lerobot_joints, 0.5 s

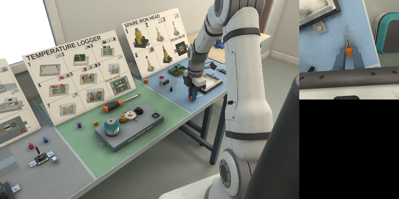R joints 17 33 106 0 41 -111, 559 -148 21, 0 0 -100, -100 -8 0, 16. Torso joints 412. Camera -158 328 644, 75 -28 -60, -36 -93 -1
{"j1.pos": 16.5, "j2.pos": 32.7, "j3.pos": 106.4, "j4.pos": -0.1, "j5.pos": 40.7, "j6.pos": -110.8, "grip.pos": 14, "t1.pos": 412.3}

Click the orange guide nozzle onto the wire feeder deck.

{"j1.pos": 16.4, "j2.pos": 30.2, "j3.pos": 105.9, "j4.pos": -0.1, "j5.pos": 43.6, "j6.pos": -110.7, "grip.pos": 0, "t1.pos": 412.3}
